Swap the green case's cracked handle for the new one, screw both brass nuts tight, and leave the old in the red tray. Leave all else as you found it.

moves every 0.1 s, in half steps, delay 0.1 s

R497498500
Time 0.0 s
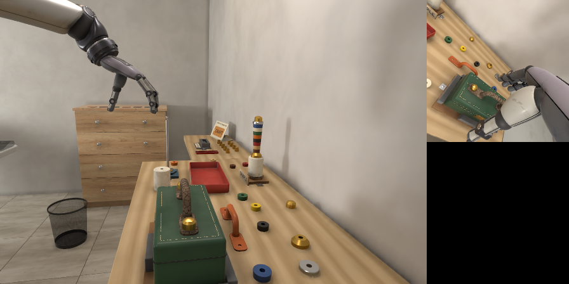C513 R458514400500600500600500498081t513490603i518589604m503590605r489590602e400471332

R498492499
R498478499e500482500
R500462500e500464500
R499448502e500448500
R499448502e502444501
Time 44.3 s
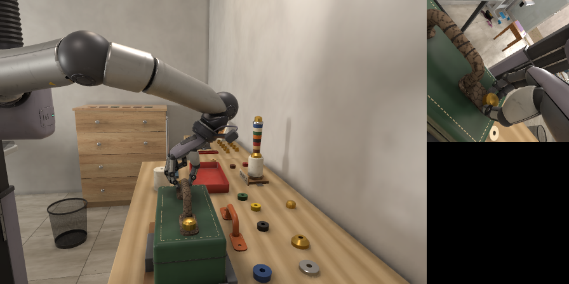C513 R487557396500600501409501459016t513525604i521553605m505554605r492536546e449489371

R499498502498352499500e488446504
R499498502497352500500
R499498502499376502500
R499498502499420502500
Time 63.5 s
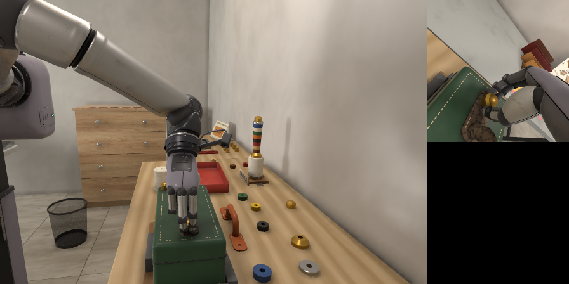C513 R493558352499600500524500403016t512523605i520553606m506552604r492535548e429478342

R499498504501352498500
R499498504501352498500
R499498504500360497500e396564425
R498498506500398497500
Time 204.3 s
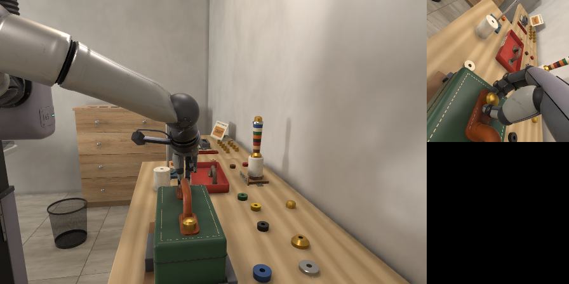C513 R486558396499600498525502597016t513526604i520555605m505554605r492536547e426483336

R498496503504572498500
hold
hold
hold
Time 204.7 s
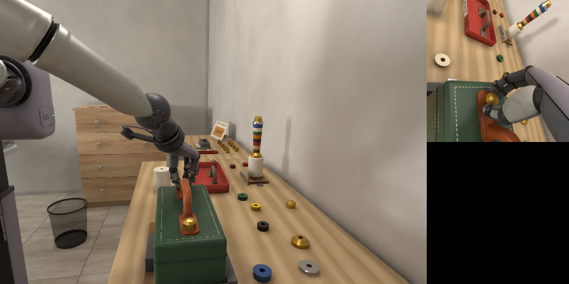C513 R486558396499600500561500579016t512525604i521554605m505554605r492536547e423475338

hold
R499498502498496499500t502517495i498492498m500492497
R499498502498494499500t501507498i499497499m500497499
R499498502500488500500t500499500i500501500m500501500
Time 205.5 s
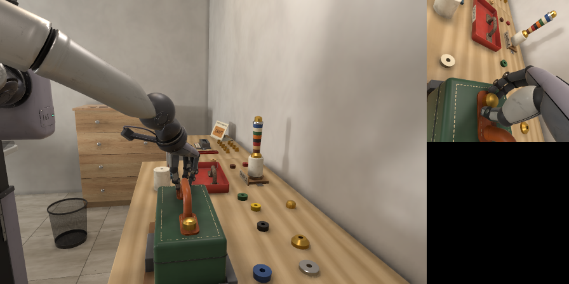C513 R486558396499600499539501592023t512522605i521557605m505557605r492536547e425483336

R499498502503366500500t500499500r500500501
R499498504503358500500
R498498506504354501500
R497498505503354500500
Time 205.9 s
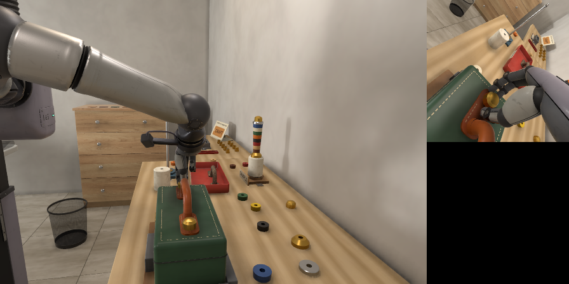C513 R486558396500600499465501594024t512521605i521558605m505558605r492536548e436489344

R497498505502354501500
R498498503500354500500r500499503
R498498503500354500500i499500500r500498505
R497498500500356500500r500498505
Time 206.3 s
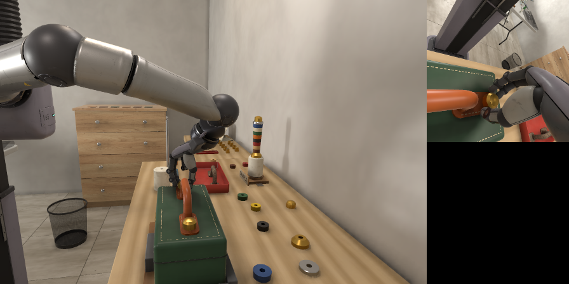C513 R486558396501600501408500539024t512521605i521558605m505558605r492535551e446491360

R497498500497356500500r500499504
R497496500497356500500
R499496502498354499500r500500502
R499496502498354499500
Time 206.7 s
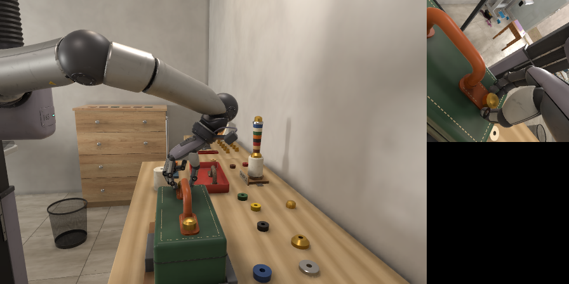C513 R486558396500600501408500460024t512521605i520558605m505558605r492534555e450489370

R497498500498354499500
R497496500498356499500
R497498500498358499500
R499496502498392499500
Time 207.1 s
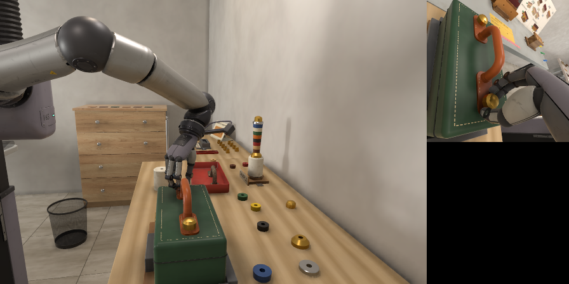C513 R486558396500600500466500406024t512521605i520558605m505558605r492534556e448483369

R498498503500436500500
hold
R498498503500492500500
hold
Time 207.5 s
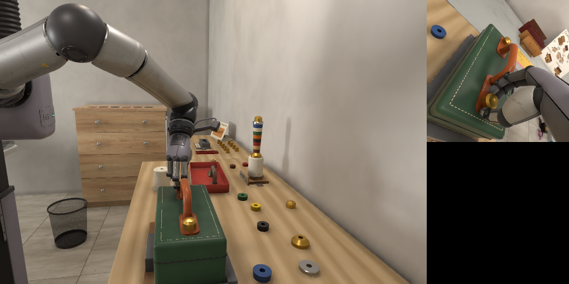C513 R486558396500600500493500400024t512521605i520558605m505558605r492534556e447481367

hold
Rt500506500i500495500m500495500
hold
Rt500506500i500495500m500495500
Rt501503499i500498499m500499499
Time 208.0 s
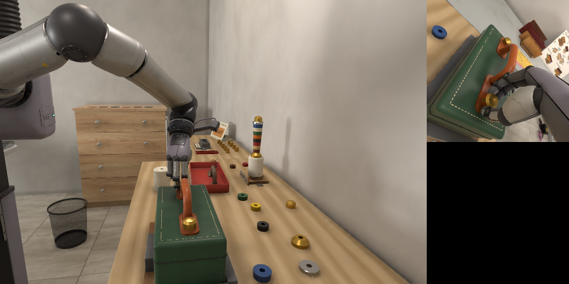C513 R486557396500600500493500400019t512523605i520555606m505554606r492534556e447481367

Rt501511497i499495499m500495498r500500499
Rt502519493i498491497m500492496r500500497
R499500502500518500500t502523492i498489497m500490496
R500500500500560500500i498489496
R498498499500602500500t503522492i498488496r500500498
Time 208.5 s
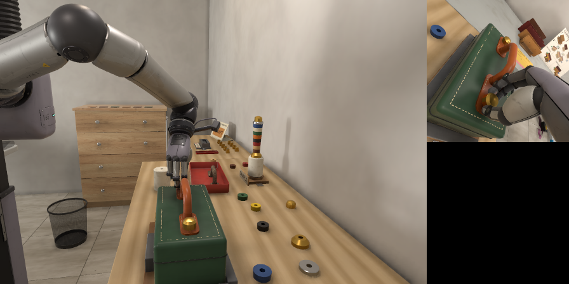C513 R486558396500600500484500401016t511525604i520554605m505553605r492534553e447482368

R500498500500632500500t504520493i498490497r500500498
R499498502499644502500t505521493r500500498
R497498500499648502500t505522492i499489497m499490496r500500498
R497498500499648502500r500500498
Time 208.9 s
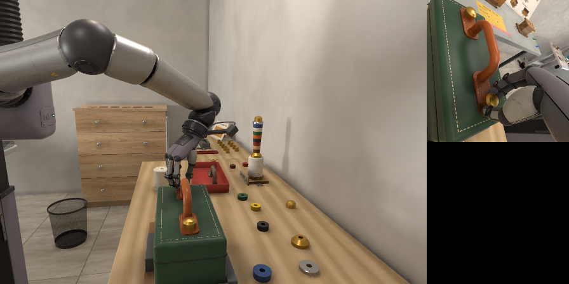C513 R486558396500600500420500440016t511524605i520554605m505553605r492534550e450487371

R497498500500648500500r500500498
R497498500500648500500
R497498500502650501500
R497498500502650501500i497489496r500501499
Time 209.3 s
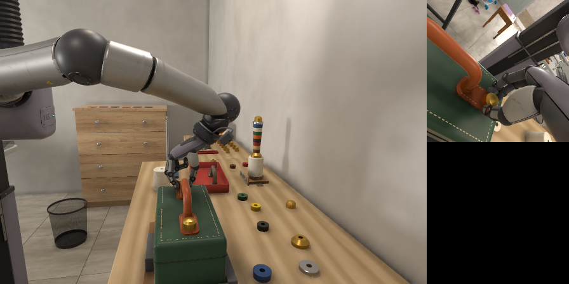C513 R486558396501600500401501517016t512525604i521553606m504553605r492534548e448491364

R497498500502650501500
R497498500502650501500
R499498502502650501500
R497498500502650501500r500501499
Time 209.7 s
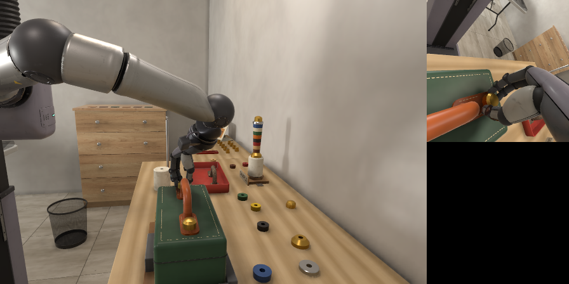C513 R486558396500600499446501584016t512525604i520554606m504553605r492535548e439489348

R497498500502650501500
R499498502503646500500
R499498502503636500500
R498498503502624497500e454440482
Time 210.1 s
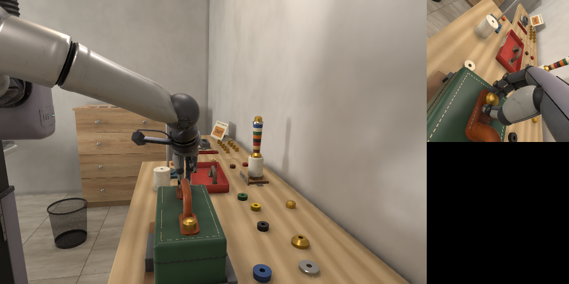C513 R486558396499600498525502597016t513526604i520555606m504553605r492536547e426485336

R498498503504592498500
R498498503504554498500
Rt501521492
hold
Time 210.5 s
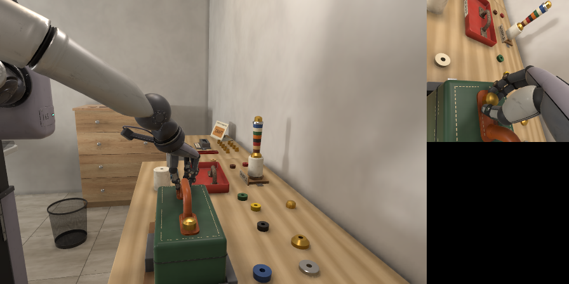C513 R486558396500600500561500579016t513525604i520554606m504553605r492536547e423477337

hold
hold
R499498502500498500500t501514496i499492498m500494498
R499498502500494500500t500503499i500498499m500498499
R499498502500488500500t500499500i500501500m500501500
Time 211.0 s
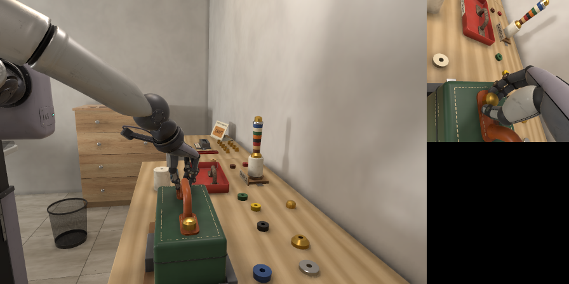C513 R486558396500600500561500579016t513525604i520555606m504553605r492536547e423478336

R498498503500478500500t500498500i500503500m500502500
R499498502498448499500t500497500i500503500m500503500
R499498502498416499500
R500500500500386500500m500502500
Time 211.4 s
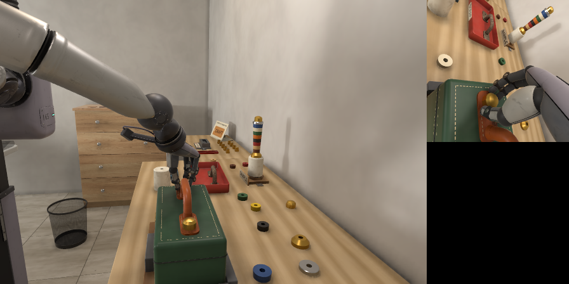C513 R486558396500600499546501589022t513522605i520558606m504556605r492536547e424484335

R499498502502368501500
R499498504503358500500
R498496506504356501500
R498496506503354500500
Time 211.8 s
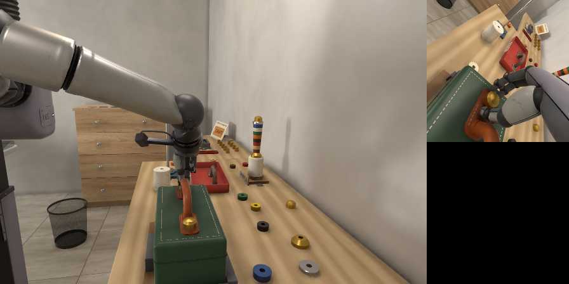C513 R486558396500600499476501597025t513521604i521559606m504558605r492536547e435489344

R497498505502354501500
R498498503500354500500m501500500r500499504
R496498502500354500500i499499500r500498505
R497498500500356500500r500498505
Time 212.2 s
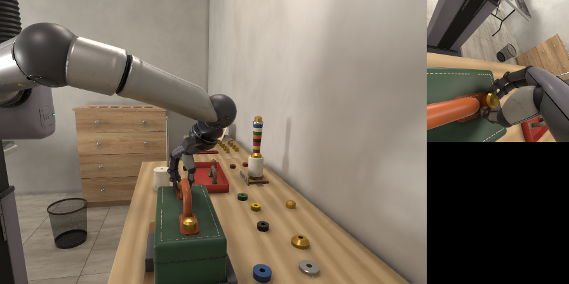C513 R486558396501600500413500550025t513521604i520559606m505558605r492535549e446491359

R497498500497356500500r500499505
R497498500497356500500
R499498502497354500500t499500500
R499496502498354499500
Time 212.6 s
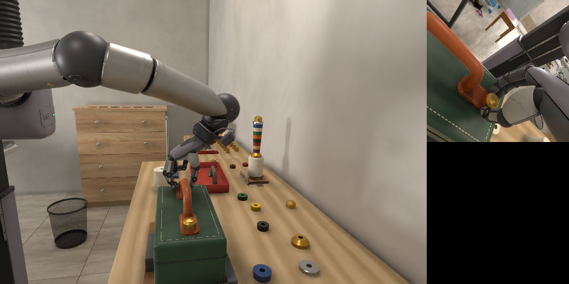C513 R486558396500600501404500472024t513521604i520558606m505558605r492533555e450490369

R500496500498354499500
R497496500498356499500
R497498500498356499500
R496498502498388499500
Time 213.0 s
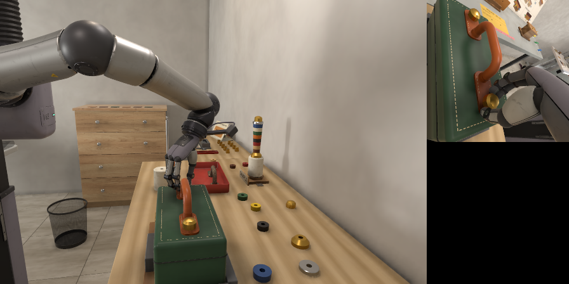C513 R486558396500600500455500411024t512521604i520558606m505558605r492533555e448484369

R498498503500432500500r500500501
R498498503500470500500
R499498502
hold
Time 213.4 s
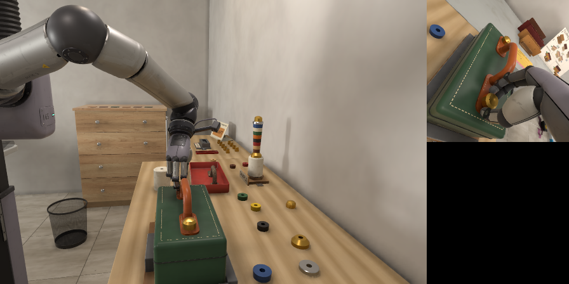C513 R486558396500600500493500400024t512521605i520558606m505558605r492533556e447481367

hold
Rt500505500i500494500m500495500
hold
Rt500503500i500494500m500495500
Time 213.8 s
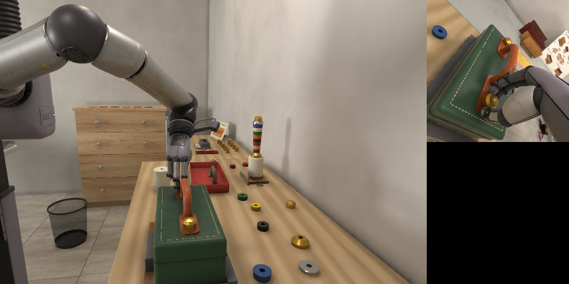C513 R486558396500600500494500400019t512522605i520555606m505554606r492533556e447481367

Ri500497499m500499499
Rt501511497i499494498m500496498r500501499
Rt502519494i499491497m500493497r500500497
R498498503500514500500t503523492i498489496m500490496
R497498500500556500500i498488496r500500498
R497498500500600500500r500500498
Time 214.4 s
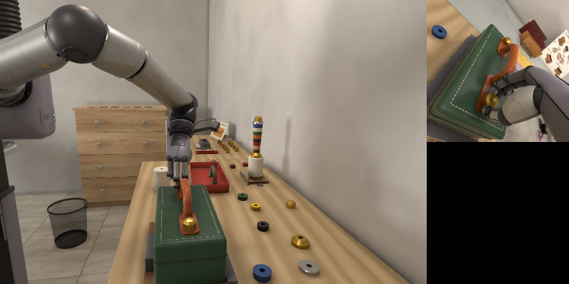C513 R486558396500600500490500401016t512524604i520553606m505553605r492534553e447482368

R499498502500630500500r500500498
R499498502499642502500r500500498
R499498502499646502500
R499498502500646500500r500500498
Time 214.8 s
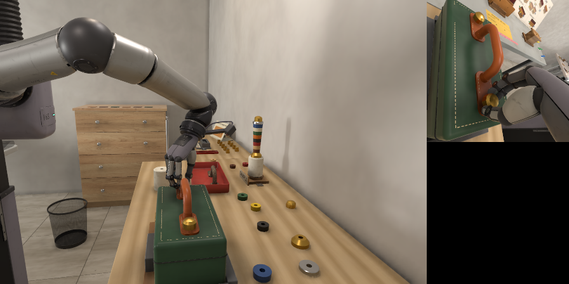C513 R486558396500600500428500430016t512524604i520553605m505553605r492534551e450488371

R499498502500648500500
R499498502500648500500
R499498502500648500500r500501498
R499498502500648500500
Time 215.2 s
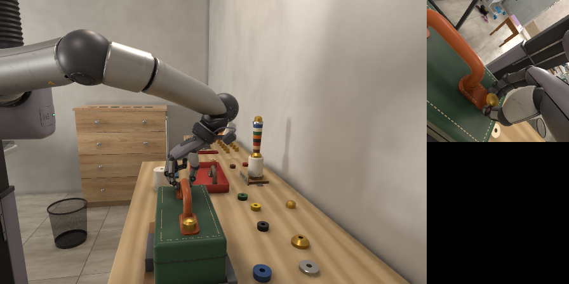C513 R486558396501600500400500506016t512524604i520553606m505553605r492534549e448491364

R499498502502648501500
R499498502502648501500
R499498502502648501500r500501499
R499498502502648501500
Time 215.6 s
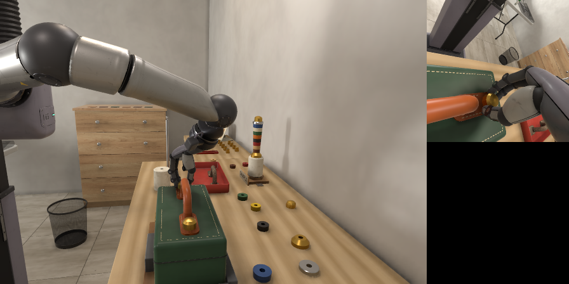C513 R486558396500600499437501577016t512524604i520553606m505553605r492535548e439490349

R497498500500648500500
R497498500501646498500e416482424
R499498502501634498500
R499498502502622497500
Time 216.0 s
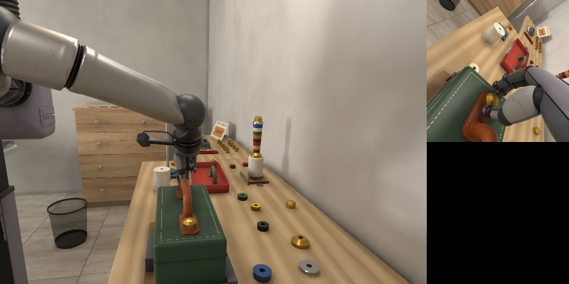C513 R486558396499600498514502599016t512525604i520554606m505553605r492536547e426486336

R498498503504596498500
R498496503504558498500
hold
hold
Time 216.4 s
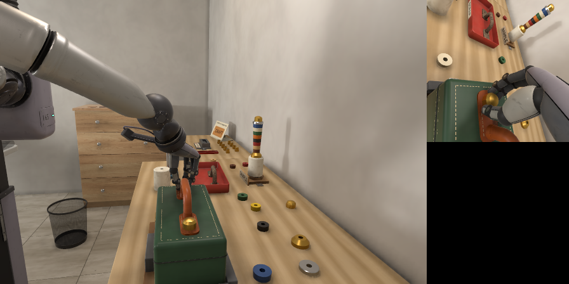C513 R486558396500600500560500580016t513525604i520553606m505553605r492536547e423479336

hold
hold
R499498502498498499500t502516495i498490497m499492497
R499498502498494499500t501505499i499497499m500497499
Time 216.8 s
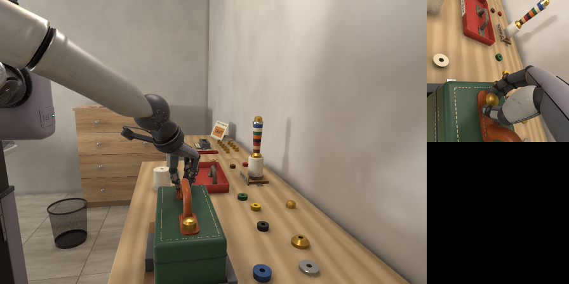C513 R486558396500600500561500579016t513525604i520554606m505553605r492536547e423479336

R499498502500488500500t500499500i500501500m500501500
R499498502500478500500t500498500i500502500m501502500
R497500500500450500500t500498500i500503500m500504500
R497500500500420500500t500498500i500503500
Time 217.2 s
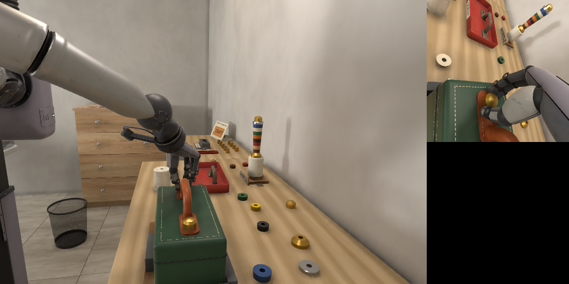C513 R486558396500600500551500586021t513522605i520556606m506556605r492536547e423482335

R497498500500390500500
R499498502500372500500
R499496504503360500500
R498496506503356500500
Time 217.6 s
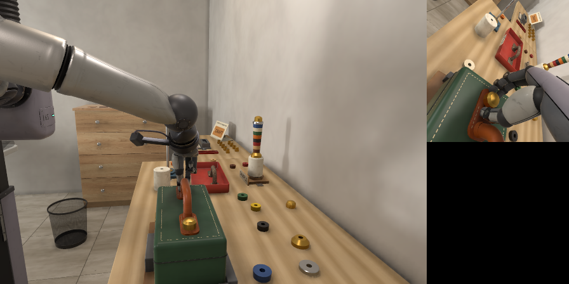C513 R486558396500600498489502599025t513521605i521558606m505558605r492536547e431489340

R498496506504354501500
R498498503502354501500r500500501
R498498503502354501500r500499504
R498498503500354500500r500499505
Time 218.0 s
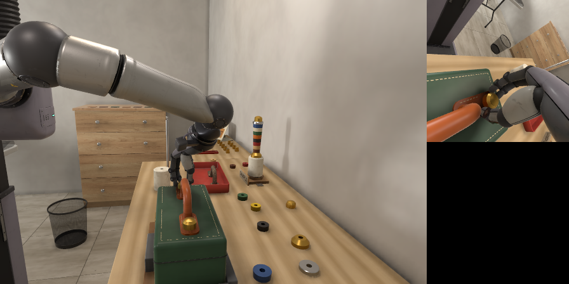C513 R486558396500600500420500560025t513520605i521558606m505558605r492535548e444492355

R498498503500356500500r500499505
R497498500498356499500r500499505
R497498500497356498500t500501500
R498498499497354498500
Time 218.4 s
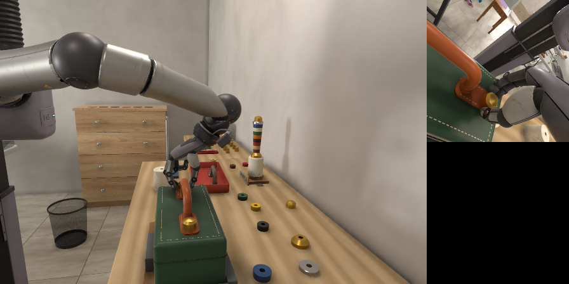C513 R486558397500600501401501484025t513521605i521558606m505558605r492534555e449491367

R499496502497354498500e501456533
R499496502497354500500
R497496500497356500500
R497498500497356500500
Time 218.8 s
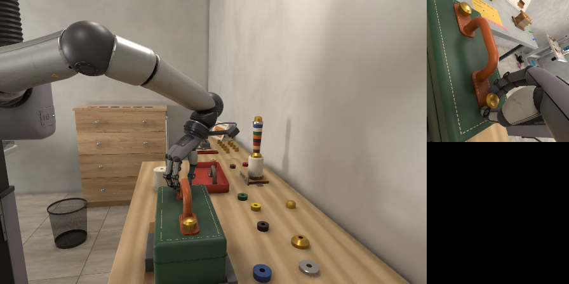C513 R486558396500600500444500417024t513521605i521559606m505558605r492534555e449484371

R497498500500384500500
R496498502500426500500
hold
R499498502
